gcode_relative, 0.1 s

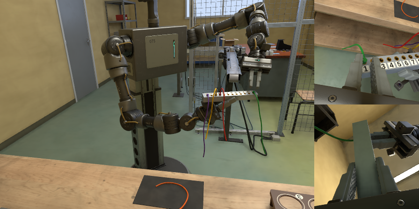R 597 23 180, 54 65 54, -84 49 25, 30. L 642 101 227, 42 -59 -69, -76 -64 9, 14. Camera 1152 -674 494, -80 48 -36, 54 84 -5

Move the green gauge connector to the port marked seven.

T1 G91 G1 X0.0 Y0.0 Z0.0 A0.0 B0.0 C0.0 S0.0
T2 G91 G1 X0.4 Y-0.9 Z-1.8
